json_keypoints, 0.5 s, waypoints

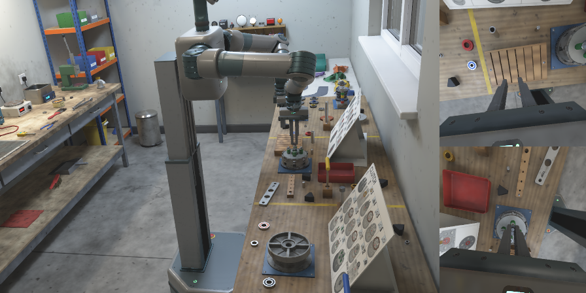R 449 -30 145, -1 0 -100, -100 -1 1, 9. L 378 244 129, 0 0 -100, 1 -100 0, 29. Base. Camera 543 -1889 953, -22 89 -40, 98 20 -10
{"right": {"points": [450.4, -29.6, 265.1, 463.7, -29.8, 145.0, 434.9, -30.2, 145.3]}, "left": {"points": [378.3, 243.7, 248.9, 378.5, 219.0, 128.9, 378.1, 268.5, 128.9]}, "base": [0.0, 0.0, 0.000]}

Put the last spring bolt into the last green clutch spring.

{"right": {"points": [449.5, -28.9, 261.3, 459.2, -28.2, 141.3, 439.3, -29.7, 141.4]}, "left": {"points": [378.4, 242.7, 248.9, 377.9, 218.4, 128.8, 377.9, 267.9, 129.0]}, "base": [0.0, -0.5, 0.000]}
